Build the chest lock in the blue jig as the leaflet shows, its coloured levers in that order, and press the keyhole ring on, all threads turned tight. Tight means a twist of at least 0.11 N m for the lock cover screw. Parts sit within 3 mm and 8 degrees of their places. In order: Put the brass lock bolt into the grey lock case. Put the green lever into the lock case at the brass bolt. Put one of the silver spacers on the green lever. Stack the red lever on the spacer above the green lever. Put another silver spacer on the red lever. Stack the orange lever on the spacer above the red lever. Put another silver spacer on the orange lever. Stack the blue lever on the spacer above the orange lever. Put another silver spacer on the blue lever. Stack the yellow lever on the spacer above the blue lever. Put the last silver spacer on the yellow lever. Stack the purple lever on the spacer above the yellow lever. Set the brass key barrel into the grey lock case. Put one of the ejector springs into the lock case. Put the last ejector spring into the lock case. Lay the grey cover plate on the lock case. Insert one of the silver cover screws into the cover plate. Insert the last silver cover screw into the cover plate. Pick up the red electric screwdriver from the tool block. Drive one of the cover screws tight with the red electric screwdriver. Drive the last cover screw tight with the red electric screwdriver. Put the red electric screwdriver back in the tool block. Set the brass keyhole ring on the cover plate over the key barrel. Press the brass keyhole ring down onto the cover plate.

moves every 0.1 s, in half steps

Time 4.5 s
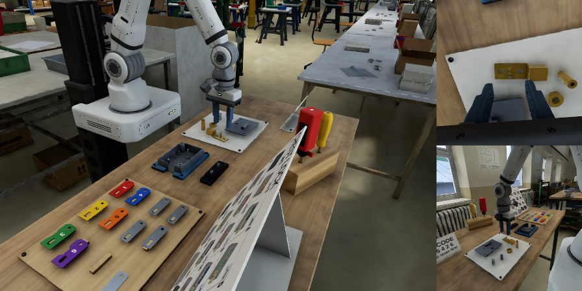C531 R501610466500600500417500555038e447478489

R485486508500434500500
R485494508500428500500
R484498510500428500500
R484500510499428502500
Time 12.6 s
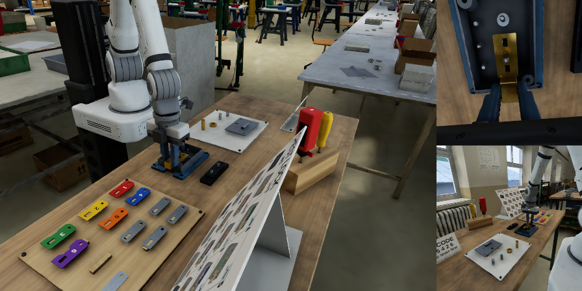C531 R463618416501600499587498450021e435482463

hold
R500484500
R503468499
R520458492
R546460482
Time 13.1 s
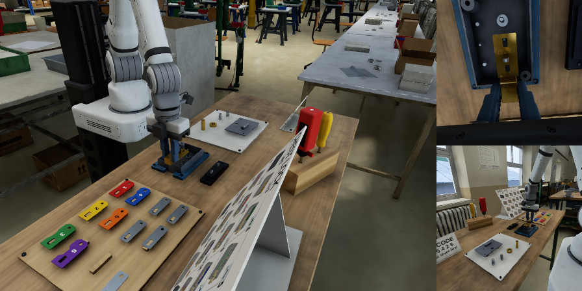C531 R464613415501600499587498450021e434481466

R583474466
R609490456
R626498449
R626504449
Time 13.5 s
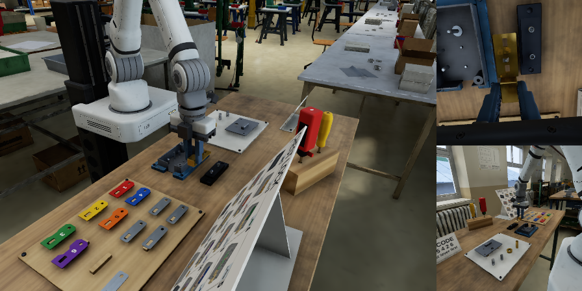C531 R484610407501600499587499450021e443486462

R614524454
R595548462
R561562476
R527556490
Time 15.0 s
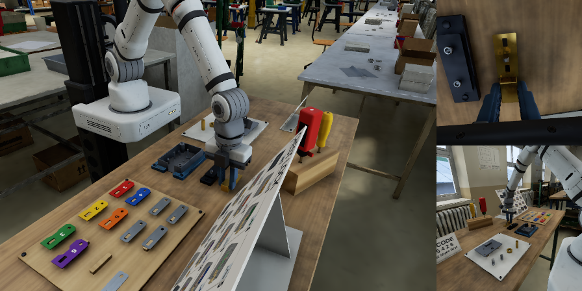C531 R504624399501600499587499450021e458500451

R498506499
R498508499501500498512
R500500500500500500500
hold
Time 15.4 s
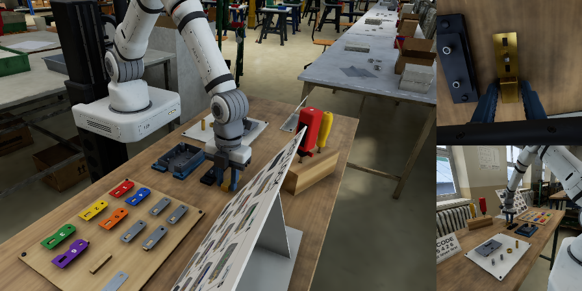C531 R504624398501600499587498450033e458500450

hold
hold
hold
hold
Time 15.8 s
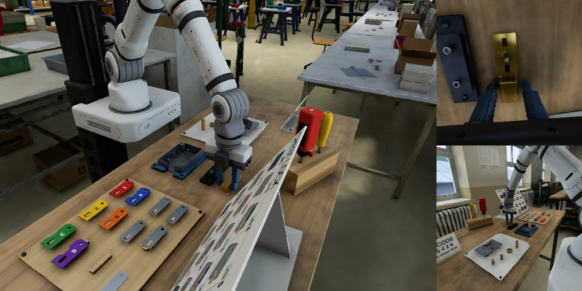C531 R504624398501600499587499450033e459500451

R500484500500500500508
R500472500500502500500
R500468500500518500500
R500478500500536500500
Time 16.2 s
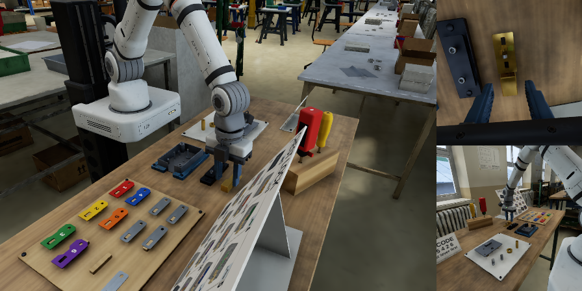C531 R504619399501600499583499444041e457498452

R500486500500554500500
R500490500500564500500
R500492500500568500500
R500494500500566500500
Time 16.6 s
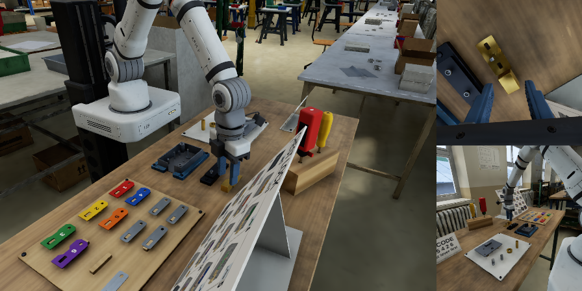C531 R504617398501600499551499414041e457497453

R498494499502566501500
R498494499502568501500
R500494500500568500500
R500494500500568500500
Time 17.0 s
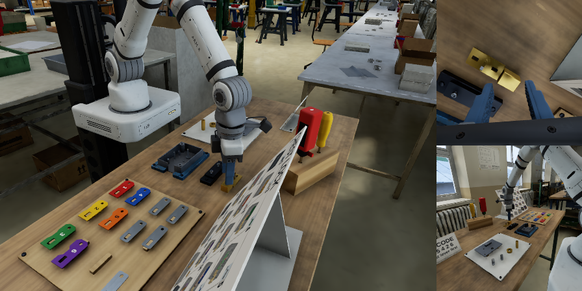C531 R504616398500600499507499400041e457497453

R500492500500568500500
R498492499500568500500
R500492500500566500500
R499492502500562500500
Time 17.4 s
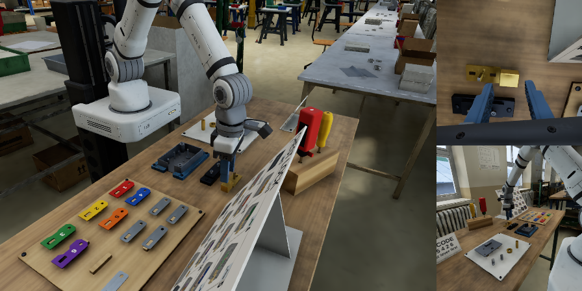C531 R504615398499600500462499408041e456496454

R500494500500542500500
hold
hold
hold
R500518500
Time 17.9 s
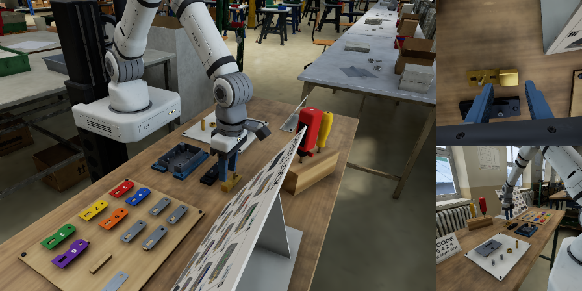C531 R504614398499600500450499413041e456496454

R502536501
R500548500
R501542498
R498528499
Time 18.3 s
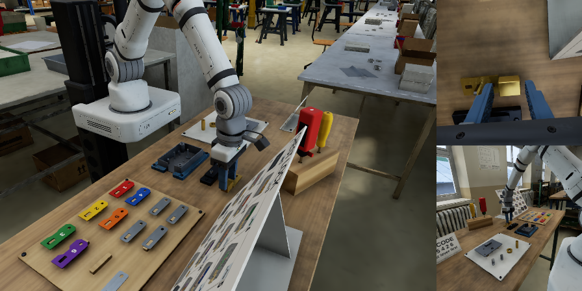C531 R504622398499600500450499413041e459500451

R500512500
hold
R500500500
R500500500500500500480
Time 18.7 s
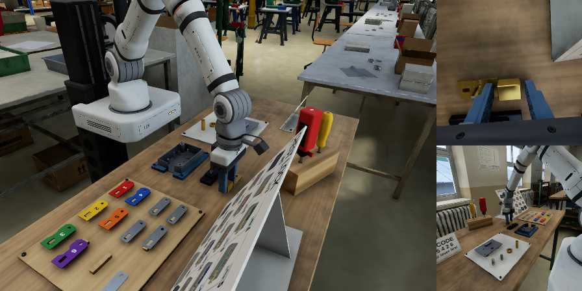C531 R504624398499600500450499413041e459501450

hold
hold
hold
hold
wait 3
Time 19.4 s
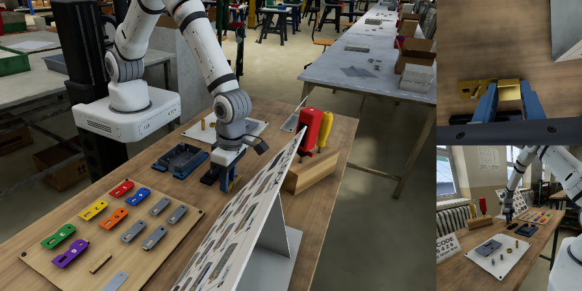C531 R504624398499600500450499413029e459501450

R500480500
R495456503
R478428510
R454416518
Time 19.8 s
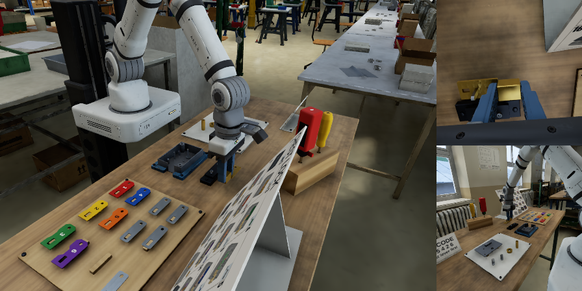C531 R501614399499600500450499413029e456497453

R423432529501500498500
R398462540
R383488548503500499500
R383496548
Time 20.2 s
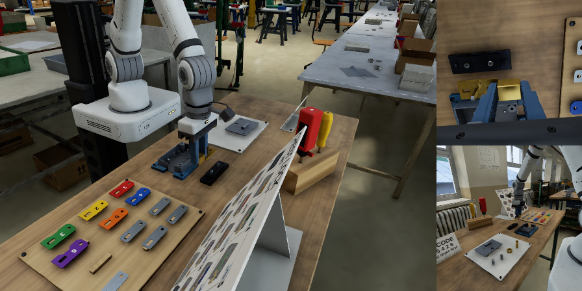C531 R481607408501600500450501413029e443485462

R386504546501500498500
R396512541
R429526529
R463534515502500501500
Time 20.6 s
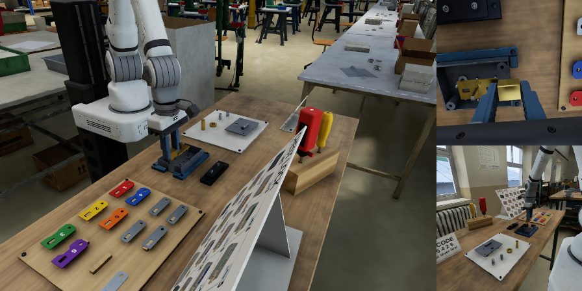C531 R464611415502600500450501413029e433480468

R491528503
hold
hold
hold
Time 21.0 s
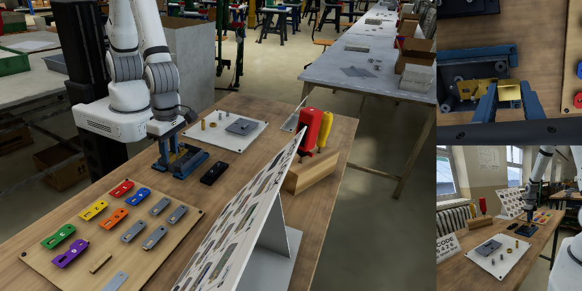C531 R463613415502600501450501413029e434481466

R500498500
R500504500
R502516501499500502500
R503528499
R503534499499500502500
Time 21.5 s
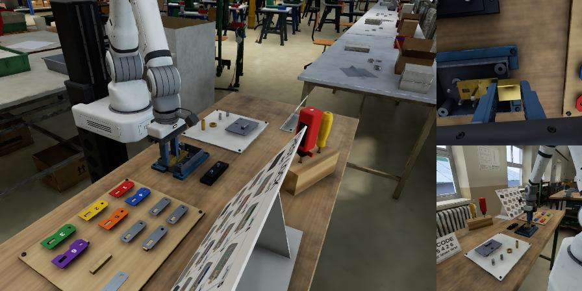C531 R463616415501600500450501413029e435482464

R500530500
R500524500
R500518500
R500514500
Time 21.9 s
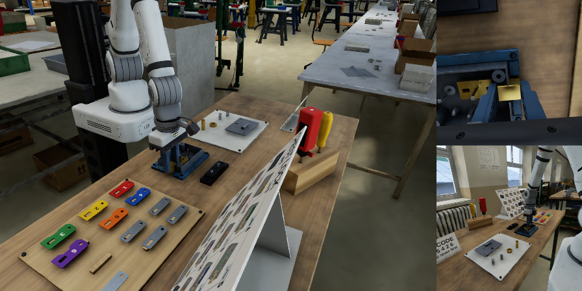C531 R463622415500600500450500413029e438484460

R500508500
hold
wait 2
R500502500500500500510
R500502500500500500505
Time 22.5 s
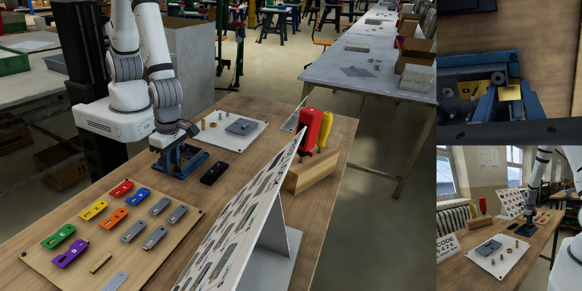C531 R463623415500600500450500413029e438485459

hold
hold
hold
hold
R500470500
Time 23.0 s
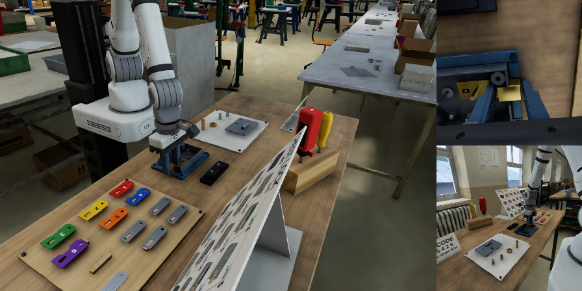C531 R463623415500600500450500413034e438485459

R497444497
R481432475
R460444449500500500537
R437468416
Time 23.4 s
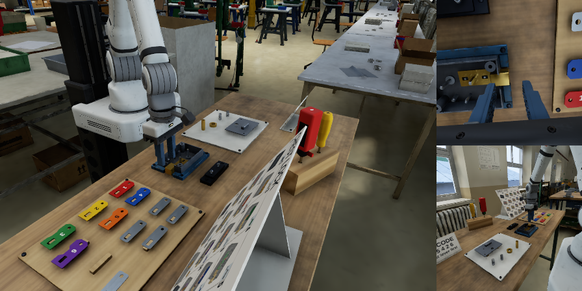C531 R460612411500600500450500413035e432481464

R422486398
R414498389
R415500388
R414500389
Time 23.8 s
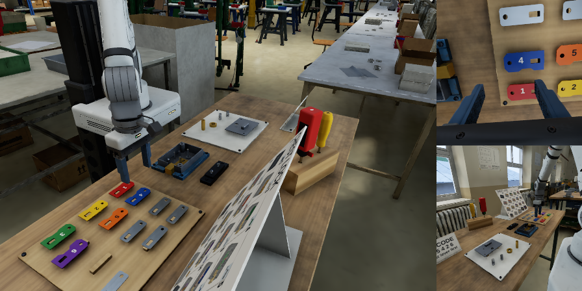C531 R443610390501600501450501413071e425485454

R414500389499500502500
R413502387
R415502388
R416500390
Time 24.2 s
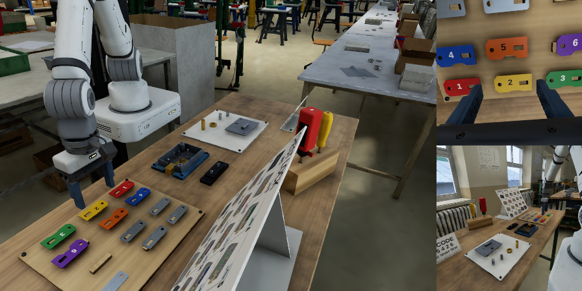C531 R426610368501600501450501413071e418493441

R422502398
R443518424
R466532455
R489526482
